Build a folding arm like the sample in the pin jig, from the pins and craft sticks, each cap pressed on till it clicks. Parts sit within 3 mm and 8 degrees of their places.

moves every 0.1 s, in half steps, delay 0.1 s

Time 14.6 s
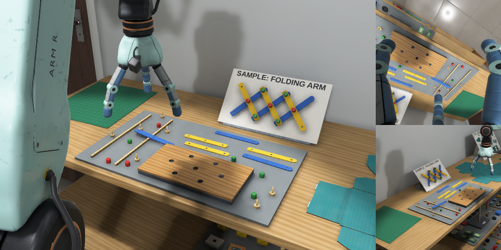C528 R474582434500600500413500549142t500418647i571541647m429541647e464484355

hold
B501502500
B505506500
B511511500
B516517501
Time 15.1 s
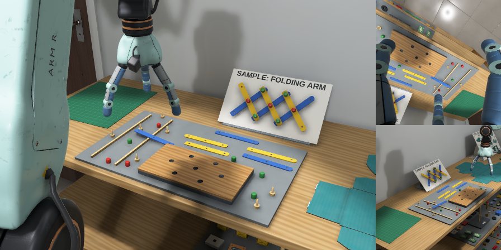C528 R474581435500600501413500549142t500418647i571541647m429541647e464484356

B521522501
B525527501
B528530500
B530533501
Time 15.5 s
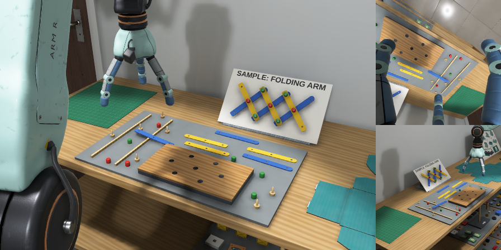C528 R469581449500600501413500549142t500418647i571541647m429541647e460484368

B532534501
B533536501
B533535501
B532534501
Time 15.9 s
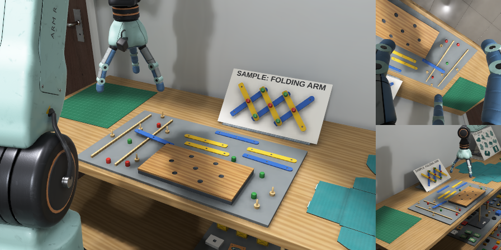C528 R463582469500600500413500549142t500418647i571541647m429541647e454484388

B530533501
B527530501
B524526500
B520522500
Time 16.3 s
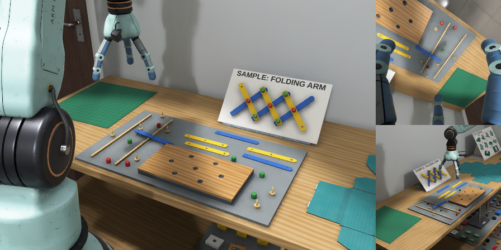C528 R456582487500600500413500549142t500418647i571541647m429541647e448484407

B516517500
B511511501
B505505501
hold
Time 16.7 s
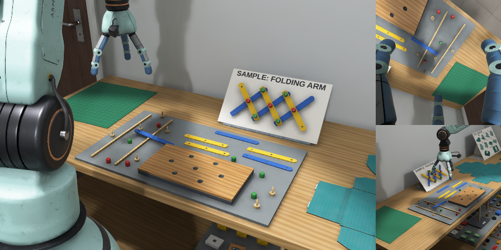C528 R454582496500600500413500548142t500418647i571541647m429541647e444484417

hold
hold
hold
hold
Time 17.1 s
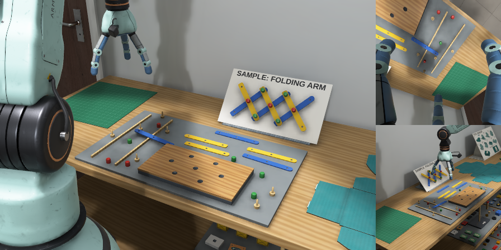C528 R454581496500600500413500548142t500418647i571541647m429541647e444484417

hold
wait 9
Rt500501500i499500500m501500500
R502504499t500512500i490494500m510494500
R500508497500502500500
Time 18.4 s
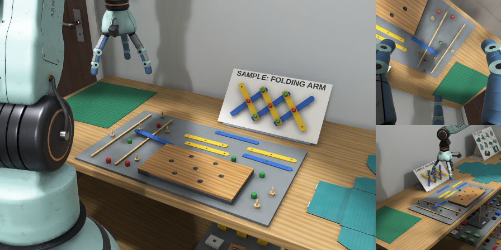C528 R454582496500600500413500548142t500418647i571541647m429541647e444484417

R502512496500506500500t500510499i491495499m509495499
R501516494500506500500t500507499i491495499m509495499
R502522493500508500500t500506500i490494500m510494500
R504526492500510500500t500505500i490494500m510494500
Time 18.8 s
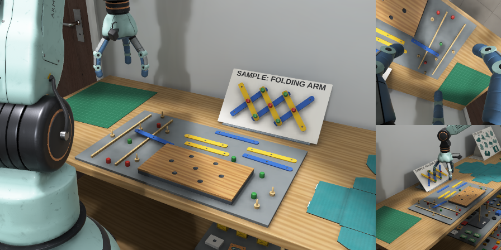C528 R454584495500600500414500551118t500433646i558533647m442533647e444484417

R506534488500512500500t500506500i489494500m511494500
R504538486500512500500t500507500i490494500m510494500
R504538486500514500500t500508500i490494499m510494499
R504538486500516500500t500509500i490494495m510494495
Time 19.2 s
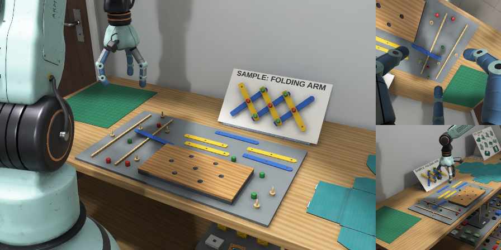C528 R455591493500600500419500558093t500441646i545526647m455526647e445484419

R506540485500516500500t500509500i490494491m511494491
R506540485500514500500t500509500i488493488m512493488
R504540486500514500500t500512495i490494491m510494491
R504542486500514500500t500512491i490495495m509495495
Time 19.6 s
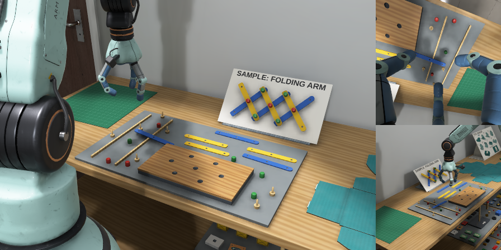C528 R456600490500600500426500567063t500452647i531518638m470517638e446486421

R504540486500514500500t500512488i492495498m508495498
R506540485500516500500t500512491i489494499m511494499
R506540485500516500500t500509495i491495500m509495500
R506540485500514500500t500507498i496498500m504498500
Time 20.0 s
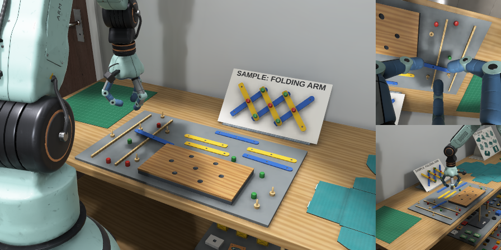C528 R457609487500600500434500575035t500468634i519511633m481511633e447488424

R504538486500514500500t500505500i497498500m503498500
R504540486500514500500t500504500
R504540486500514500500t500507500
R504540486500514500500t500507500
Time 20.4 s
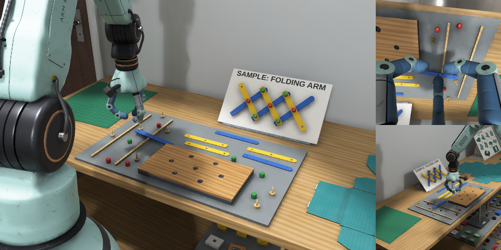C528 R458618484500600500443500582021t500476633i514508633m486508633e449490427

R506540488500514500500t500506500
R506538488500514500500t500501499i498499499m502499499
R503534488500512500500t500505496i491495494m509495494
R503530490500510500500t500502500i501500500m500501500
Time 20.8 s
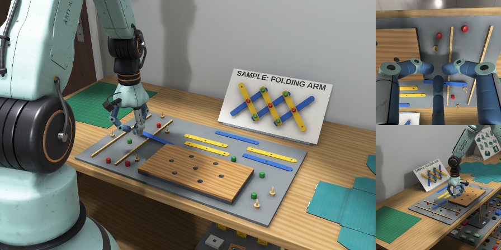C528 R459627481500600500452500588015t500483633i513507633m487507633e451493432

R504528492500508500500i503502501m497502501
R502524493499506498500
R502520496500506500500
R502518496500504500500m499500501
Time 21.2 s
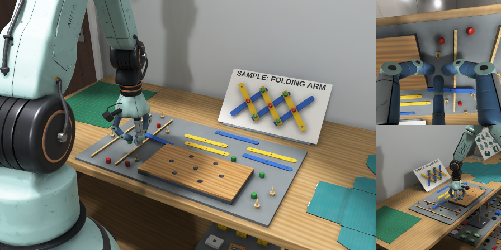C528 R460633479500600500458500591013t500485632i513507632m488507632e452496435

R500512497i500500501
R499508498
R500504500
hold
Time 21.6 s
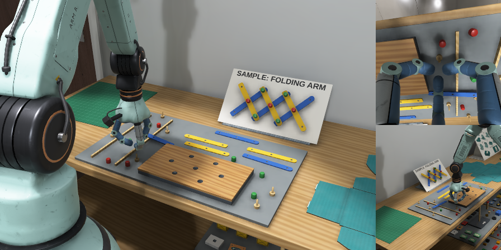C528 R460636478500600500459500591015t500485633i513508633m487508633e452498437

hold
hold
R500510500500504500500
R500520500500506500500
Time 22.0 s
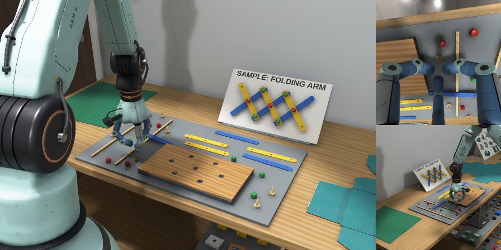C528 R460636478500600500460500591014t500485633i513508633m487508633e452498437

R498530501500506500500
R500536503500506500500
R500534500
R500526500
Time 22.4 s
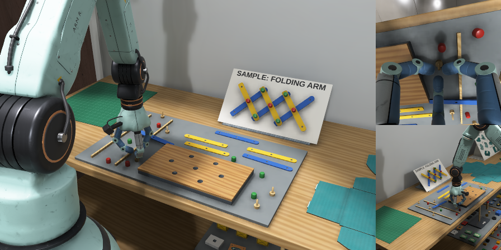C528 R460643479500600499464501593014t500485633i513508633m487508633e453502441

R500518500
R500512500
hold
hold
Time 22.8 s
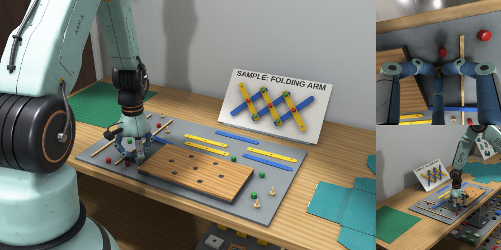C528 R460647479500600499464500593014t500485633i513508633m487508633e454505444

hold
Rt500505500i495497500m504498500
hold
Rt500505500i495497500m505497500
Rt500505500i495497500m505497500
Rt500505500i495497500m505497500
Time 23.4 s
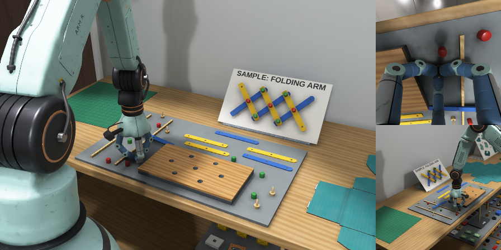C528 R460647479500600500464500593005t500490633i509505633m490506633e454505444

Rt500500499i498499498m501499498
Rt500502497i496498495m504498495
Ri495497495m505497495
R500496500
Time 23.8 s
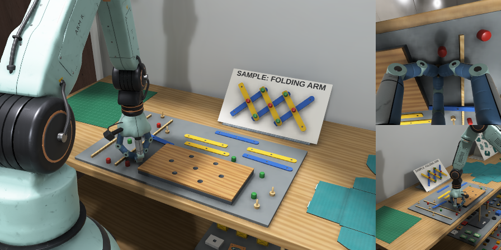C528 R460647479500600500464500593002t500491632i507504633m492505633e454505444

R500490500m504498498
R505480496
R513474490i496498497
R531470475
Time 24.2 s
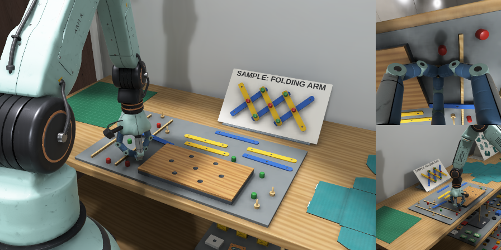C528 R460645478500600500464500593001t500492632i507504632m492504632e454503442

R553470458
R570474447
R580484439
R578494438
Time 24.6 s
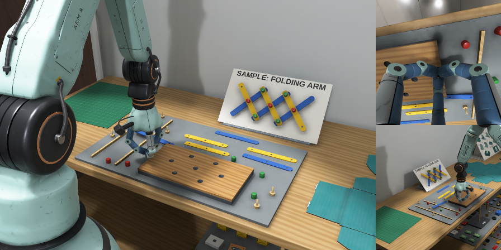C528 R471638470500600500464500593001t500492632i507504632m492504632e459498434

R569504445
R552512459
R534516475
R517514486
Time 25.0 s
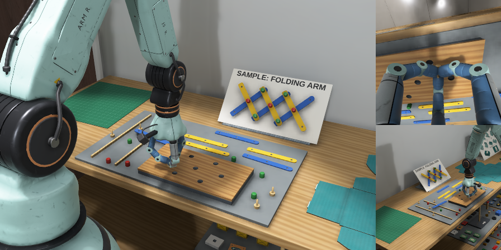C528 R486639458499600500464500593001t500492632i507504632m492504632e467497429

R506506495
hold
hold
R499504498506502498500
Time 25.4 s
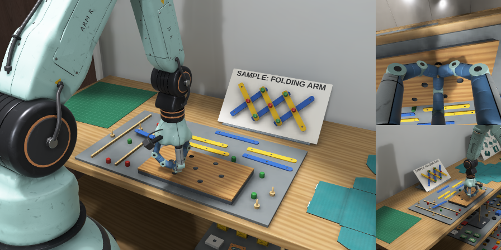C528 R488640457500600500464500593001t500492632i507504632m492504632e469498429

R499510498512502496500
R500512497
R500510497
R500510500
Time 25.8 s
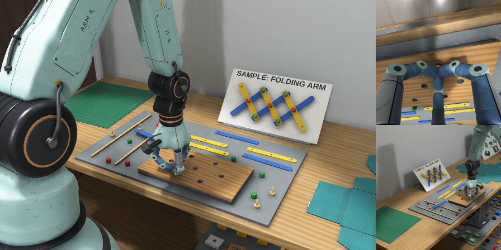C528 R488642456502600505465496593001t500492632i507504632m492504632e470498429

R500510500
hold
R500502500502500499500
hold
